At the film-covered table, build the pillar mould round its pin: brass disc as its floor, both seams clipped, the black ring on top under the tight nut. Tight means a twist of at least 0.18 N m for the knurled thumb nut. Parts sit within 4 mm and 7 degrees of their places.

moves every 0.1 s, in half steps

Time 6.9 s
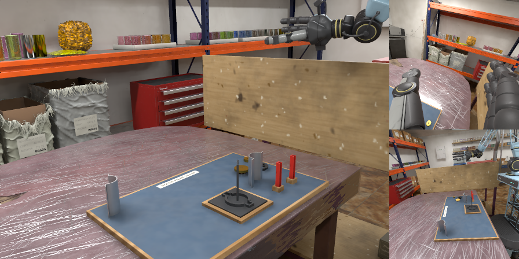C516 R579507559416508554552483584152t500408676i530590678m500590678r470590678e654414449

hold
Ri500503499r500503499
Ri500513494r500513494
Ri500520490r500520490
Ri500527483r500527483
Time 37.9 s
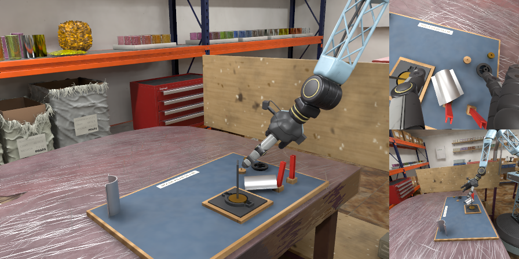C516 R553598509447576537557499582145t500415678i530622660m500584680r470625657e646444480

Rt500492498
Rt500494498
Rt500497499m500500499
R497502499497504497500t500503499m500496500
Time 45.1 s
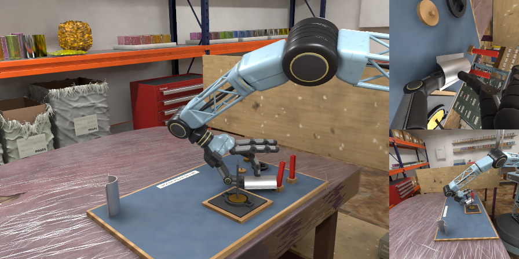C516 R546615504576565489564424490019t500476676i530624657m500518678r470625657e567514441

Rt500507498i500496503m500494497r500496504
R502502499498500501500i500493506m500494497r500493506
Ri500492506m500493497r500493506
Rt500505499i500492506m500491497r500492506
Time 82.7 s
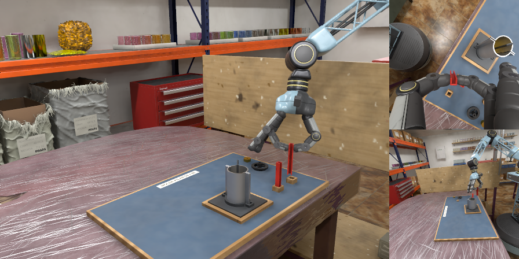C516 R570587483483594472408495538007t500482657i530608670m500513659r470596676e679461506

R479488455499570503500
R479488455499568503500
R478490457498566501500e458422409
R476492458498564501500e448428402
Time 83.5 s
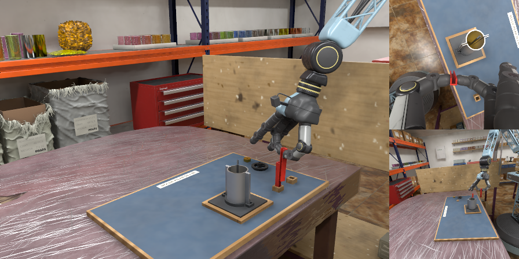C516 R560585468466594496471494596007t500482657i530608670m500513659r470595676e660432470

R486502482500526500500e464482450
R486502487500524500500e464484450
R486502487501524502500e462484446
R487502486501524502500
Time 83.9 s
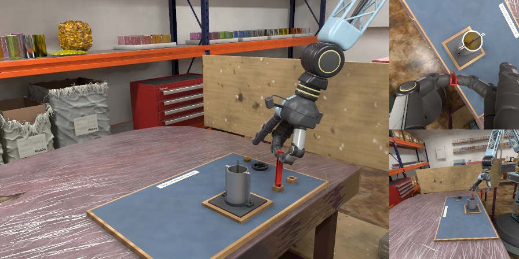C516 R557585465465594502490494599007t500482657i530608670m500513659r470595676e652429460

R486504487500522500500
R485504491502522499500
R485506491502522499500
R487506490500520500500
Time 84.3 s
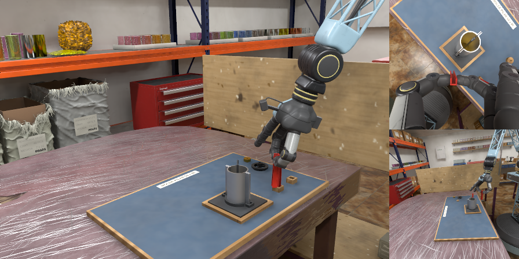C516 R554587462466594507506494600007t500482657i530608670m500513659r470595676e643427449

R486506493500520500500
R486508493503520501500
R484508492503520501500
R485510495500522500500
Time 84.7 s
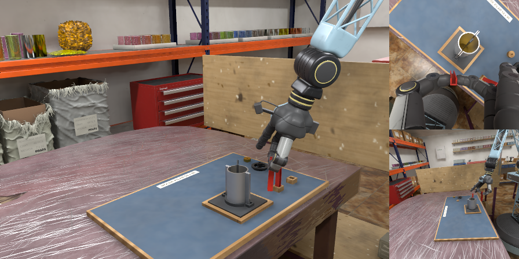C516 R551589461467594513521494598007t500482657i530608670m500513659r470595676e636427439

R485514500500522500500
R485516500502522499500
R482516499502522499500
R483516501501522502500
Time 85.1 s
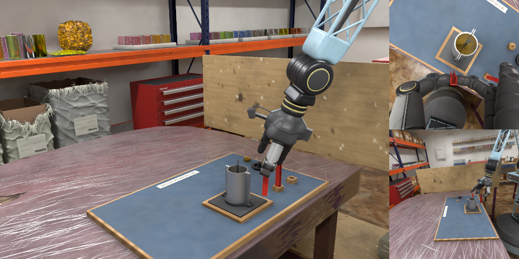C516 R547592461470594518537494593007t500482657i530608670m500513659r470595676e627429430

R481520506501524502500
R480526509502528499500
R480526510502526499500
R487518510503518501500
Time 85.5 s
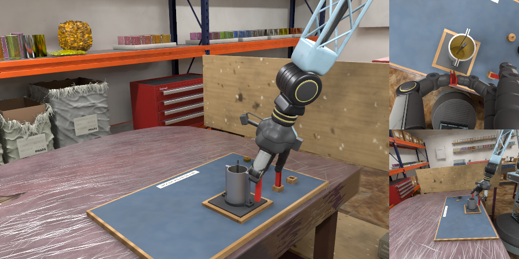C516 R543597463473594523554494584007t500482657i530608670m500513659r470595676e617433422

R494510507501510502500
R497506503
R499504503502502499500
hold
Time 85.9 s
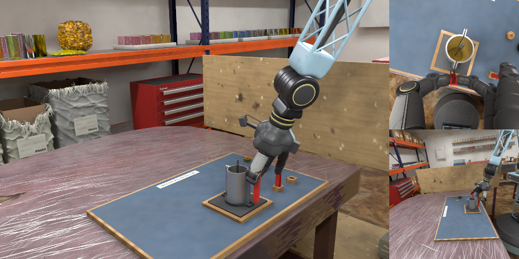C516 R543599464474593525556494582007t500482657i530608670m500513659r470595676e614435419

hold
R501500502
hold
hold
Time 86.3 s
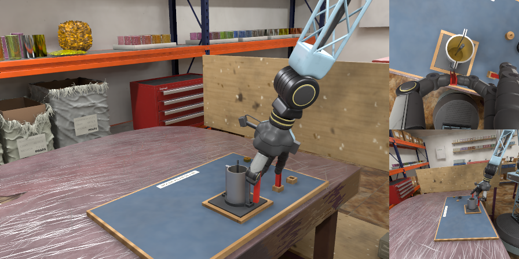C516 R543599464474593525557493582007t500482657i530608670m500513659r470595676e614435419

hold
R497500503498500501500
R493502505
R495502509498500501500
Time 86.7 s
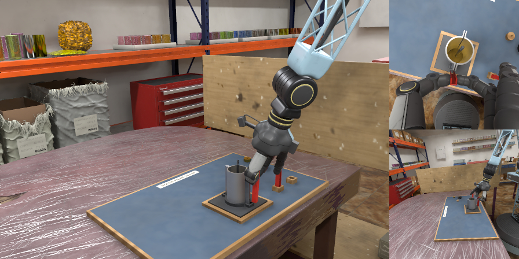C516 R542599465474593524557494582007t500482657i530608670m500513659r470595676e614435420

R494502507
R494500507498500501500
R494502507498500501500
R494500507
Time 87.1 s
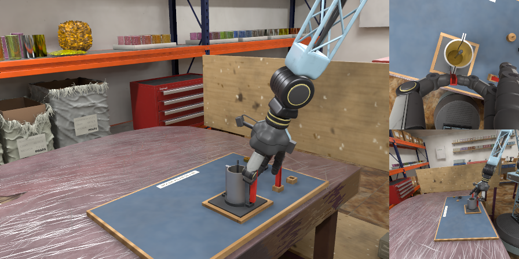C516 R541599466473594523557495582007t500482657i530608670m500513659r470595676e614436423

R495500504
R494500500500502500500
R493500499500504500500
R496500502500508500500
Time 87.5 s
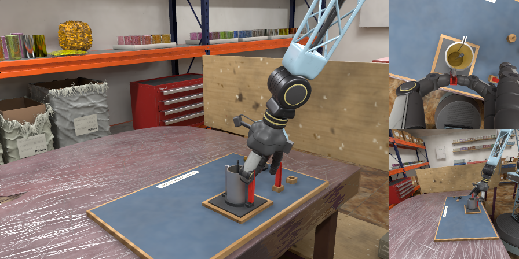C516 R539599467474594524558496581007t500482657i530608670m500513659r470595676e613436423

R502500504500514500500
R498500501500516500500e493504488
R493500499500518500500
R494500502500520500500
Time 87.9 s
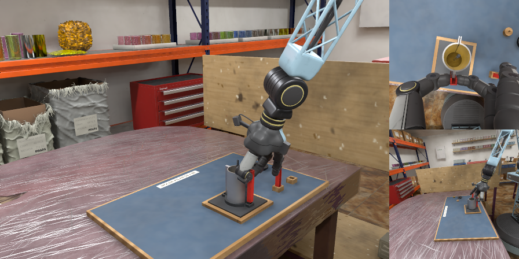C516 R539599467477594527568496573007t500482657i530608670m500513659r470595676e611437421

R495500504499520498500
R496500506497516497500
R494500507497512497500
R496502506
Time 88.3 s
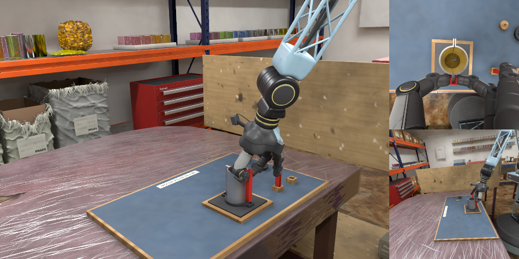C516 R538599468482594527576496565007t500482657i530608670m500513659r470595676e609438421

R498506501499502498500
R500508500497500497500
R500508500
R501508502
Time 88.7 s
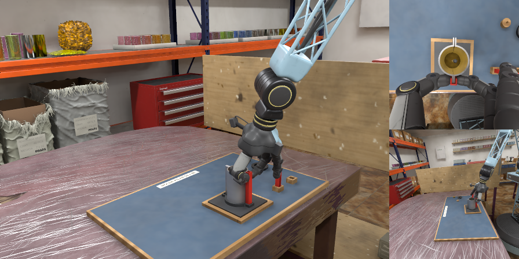C516 R538601468483595526576496565007t500482657i530608670m500513659r470595676e608439423

R500508500t500509496m500485492
R500508500499500498500t500503499m500495498
R500506500t500499500m500499500
Rm500500499
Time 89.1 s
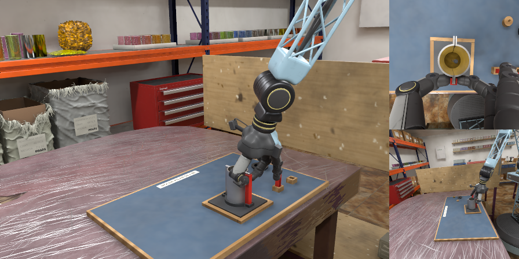C516 R538603468484595526576495565010t500481657i530608670m500514660r470595676e607441423

Rt500499499m500500499
Rt500499499m500500499
Rt500497499m500503499
Rt500492501i500506496m500509500r500511494
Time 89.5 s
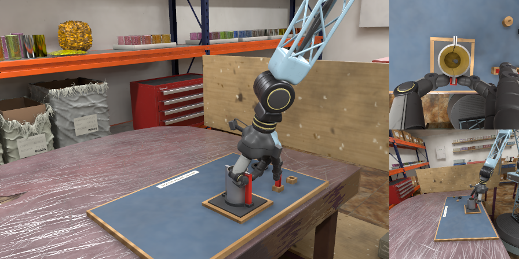C516 R538603468484595526576495565014t500478657i530608670m500516659r470596676e607441423

Rt500489501i500508494m500513500r500517491
Rt500496501i500512491m500507501r500520487
R500490500t500502501i500511491m500499501r500514490
R501476502t500503501i500509492m500500501r500510491
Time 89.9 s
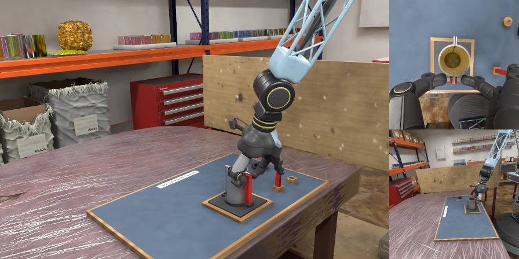C516 R538601468484595526576495565027t500473658i530621660m500524660r470614666e608440423

R507464506t500502500m500499500r500508494
R515460515
R534464534500498500500m500499500r500505496
R556476557500496500500r500505495
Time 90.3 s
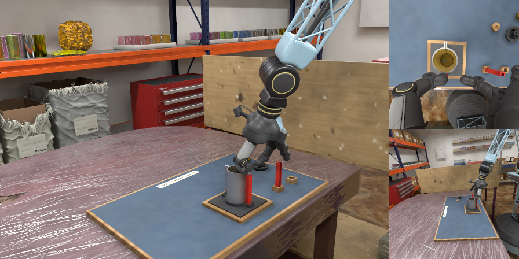C516 R543594473483595526575495566026t500474658i530625657m500523660r470622660e615435425

R572490574500494500500
R580502581500494500500r500503497
R576510577502496499500r500503497e534492555
R567516567502496499500r500503497e525498550
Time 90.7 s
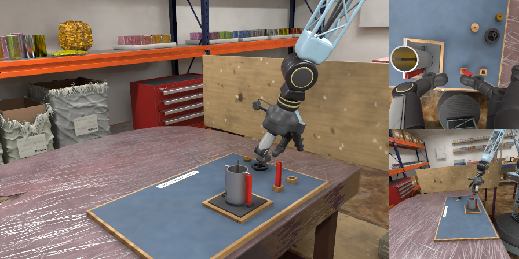C516 R559594490483595526572495569025t500475658i530625657m500523660r470621661e624432436

R550518551r500503497
R535516533r500503497
R519512518r500503497
R510508509
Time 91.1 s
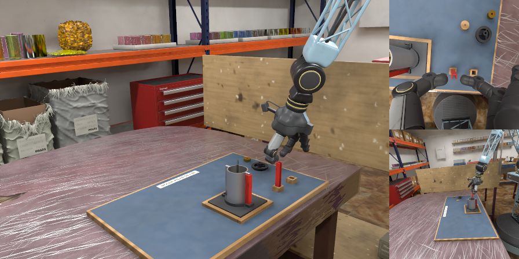C516 R566598496482595526572495570025t500475658i530625657m500523660r470618662e626433442

R504506505r500503497
Rr500507494
Rr500507494
Rr500507493
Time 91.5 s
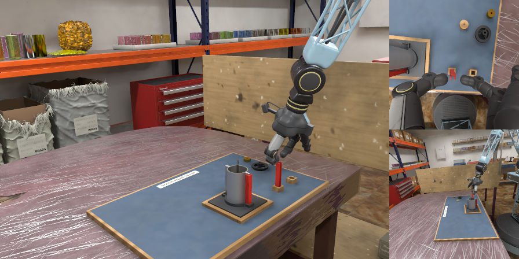C516 R566598497482595526572494569025t500475658i530625657m500523660r470623659e625433442

Rr500503497
hold
hold
R500506500
R500516500
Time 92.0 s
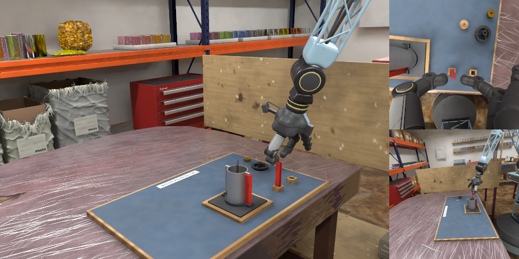C516 R566599497482595526572494569025t500475658i530625657m500523660r470625656e625433442

R499526498t500504500m500496500
R499532498t500505500m500495500
R500528500m500495500
R500520500t500504500m500495500
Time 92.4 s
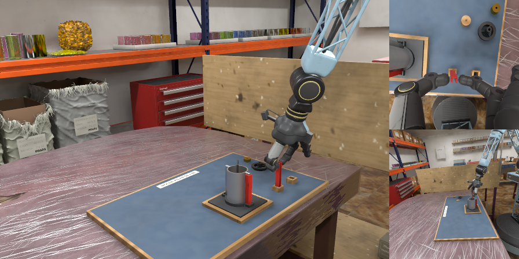C516 R566605496483595526572494569017t500479658i530625657m500519660r470625656e619437443

R500512500m500495500
Rt500503500m500495500
R500500500t500504500m500499500
Rt500502498i500499501m500495497r500498502
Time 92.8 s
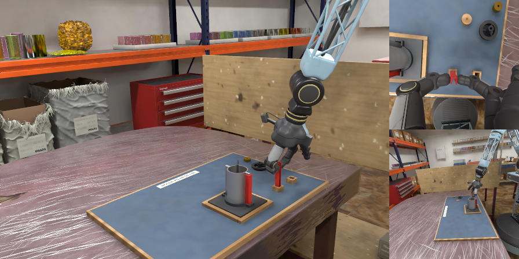C516 R566606496483595526572494569011t500481658i530625657m500515660r470625656e618438442

Rt500506495i500494505m500487492r500493506
R500492500t500511493i500493506m500479487r500493506
R500480500t500511493i500492506r500492506
R496468500500498500500t500513494i500492506m500480489r500492506
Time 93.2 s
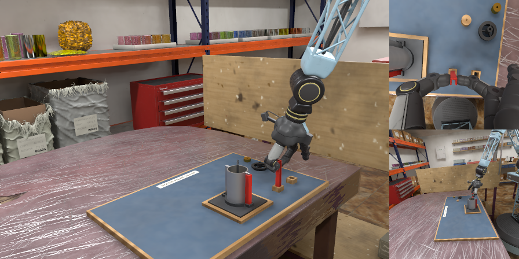C516 R566604496482595526572494569007t500482657i530618662m500513658r470618663e619436442

R488464498i500492506r500492506
R467466499499498498500i500492505r500492505
R443470498499496498500t500512493i500492505m500479488r500492505
R418474496497492499500i500492505r500492505
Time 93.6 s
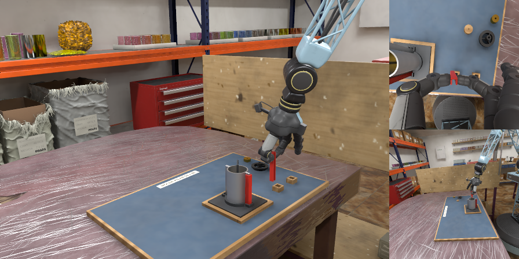C516 R559597496483595525570494571007t500483657i530608669m500513659r470608669e623434442

R402476494497488497500i500492505r500492505
R392480491497486497500i500492504r500492504e476526530
R386486487497484499500i500493504e469532528
R392496485497486499500i500494503r500496502e459536522
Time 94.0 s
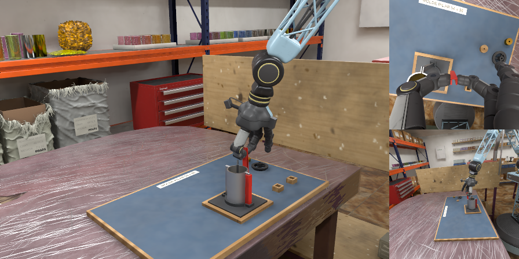C516 R536593494482596521563494578007t500483657i530599674m500513659r470598675e618439447

R401504481499488498500r500496502e454540515
R421514477500490500500
R449522476498494501500
R476522480
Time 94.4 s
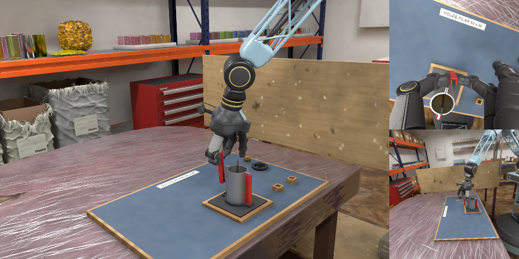C516 R519595490483597519557494582007t500483657i530595676m500513659r470595677e609447450

R494520485501498502500
R502512490
R504506494
R503504497
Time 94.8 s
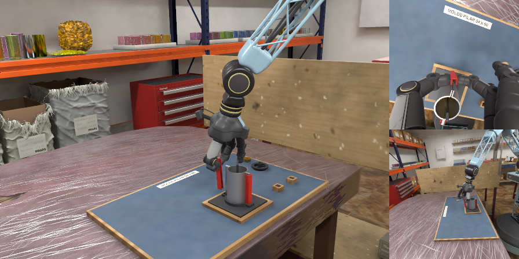C516 R518598487482596519556494582007t500483657i530595676m500513659r470595677e607448448

hold
hold
hold
R502500499
R505502496
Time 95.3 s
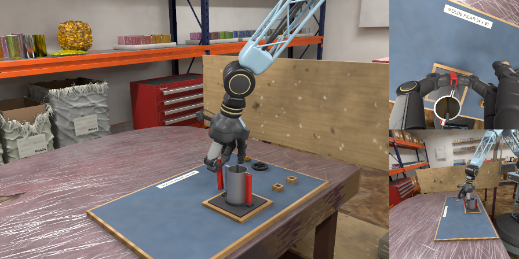C516 R519599487482596519556494582007t500483657i530595676m500513659r470595677e607448448

R507504495499502503500
R507504495
R508504494500502500500
R508504494500504500500
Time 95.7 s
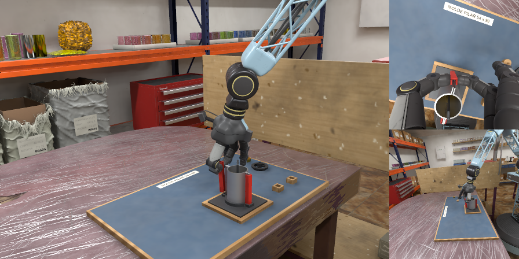C516 R520600485481596519558495582007t500483657i530595676m500513659r470595677e607448447

R507502495
R506500498
R506500498
R506500500500502500500
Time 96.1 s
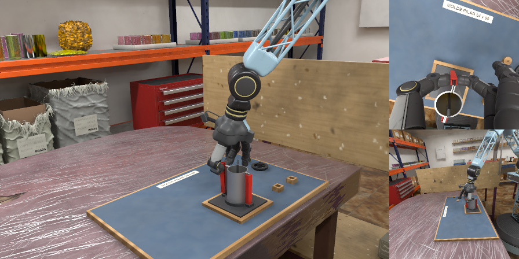C516 R521600485481596519559495581007t500483657i530595676m500513659r470595677e607447446

R506500500500508500500
R503500497500512500500
R502500495500514500500
R505500502500516500500
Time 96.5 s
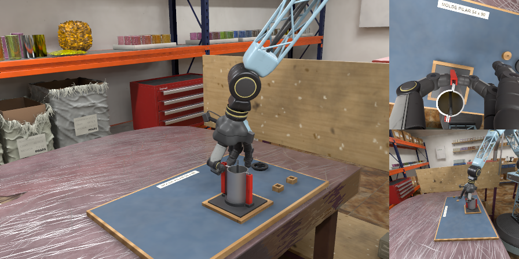C516 R522600484483596521566496575007t500483657i530595676m500513659r470595677e606447443

R507500501501520502500
R507500497503522501500
R505500491503518501500
R506500493503514503500
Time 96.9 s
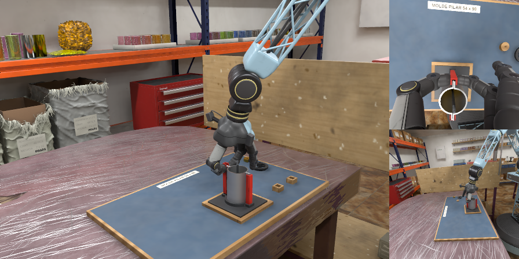C516 R523600484485596524576496565007t500483657i530595676m500513659r470595677e604447438

R506502498503508503500
R503504497
R502508499503500501500
R502508499
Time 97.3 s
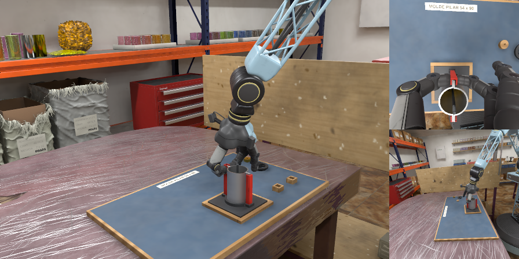C516 R524602484484595527577496563007t500483657i530595676m500513659r470595677e603447434

R501508497503500501500
R500508500t500511494m500480488
R500508500501500502500t500505497m500490495
R500506500t500499500m500499500
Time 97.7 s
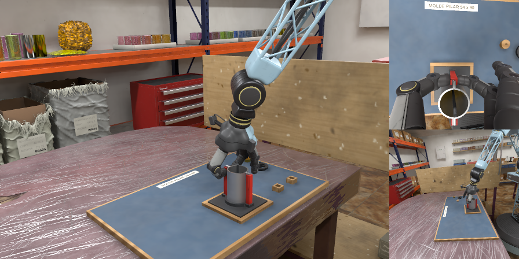C516 R524603483483595527578496563008t500482657i530595676m500513659r470595677e602447433

Rm500500501
Rm500501500
Rt500499500
Rm500501499
